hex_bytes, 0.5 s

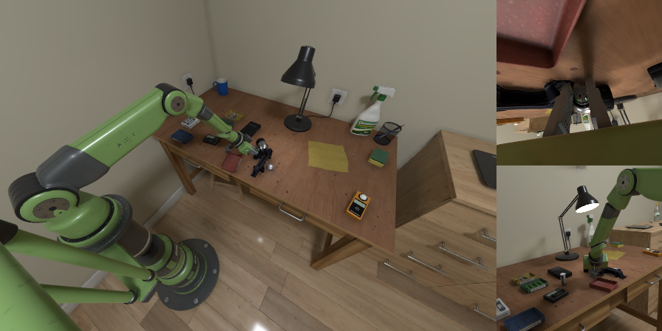R 38 624 605, 59 78 23, -36 0 93, 24. Camera 631, 0 77 64, 100 0 0

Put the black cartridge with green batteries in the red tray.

8337FF7D88048377FCFFE
